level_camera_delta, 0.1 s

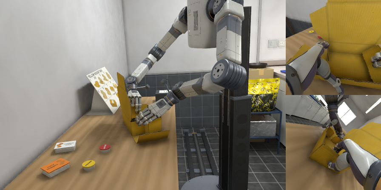R -62 422 1313, -4 91 -42, 24 -40 -89, 31, tips 15 21 124, 21 68 127, 4 68 127, -10 41 61, -21 39 57. L -1 412 1146, -42 81 42, 76 6 65, 96, tips 15 37 106, 21 -130 107, 4 -130 108, -13 -131 105, -31 -125 83. Base. Camera 1275, -2 24 97, 100 7 0

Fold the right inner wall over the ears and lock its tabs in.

R501510498507500500485t501505500i500499500m499498501r500500502l500500501 L500506500502500497500t500500500i495509506m501500500r500500500l500500501 B500500500
